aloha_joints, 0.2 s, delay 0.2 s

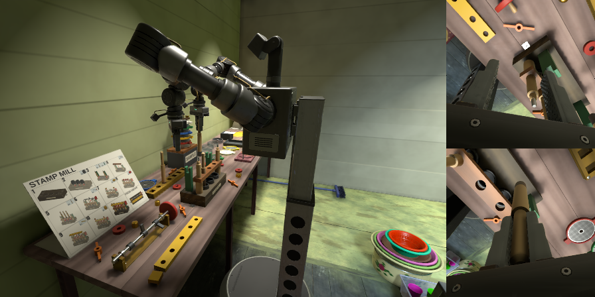R joints 122 8 -104 111 -71 26 126, 443 -51 349, 1 0 -100, 92 -40 1, 15. L joints 128 35 -116 132 -67 21 -135, 406 234 328, 0 -1 -100, 66 -75 0, 50. Torso joints 805. Base. Camera -98 996 591, 34 -89 -29, -93 -36 1
[2.241, 0.613, -2.030, 2.308, -1.168, 0.368, -2.352, 0.46, 2.124, 0.148, -1.807, 1.932, -1.232, 0.448, 2.206, 0.14, 0.805, 0.000, 0.000, 0.000]

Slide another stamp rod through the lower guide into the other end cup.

[2.179, 0.748, -2.136, 2.246, -1.203, 0.261, -2.575, 0.46, 2.109, 0.192, -1.717, 2.244, -1.201, 0.383, 2.577, 0.00, 0.805, 0.000, 0.000, 0.000]
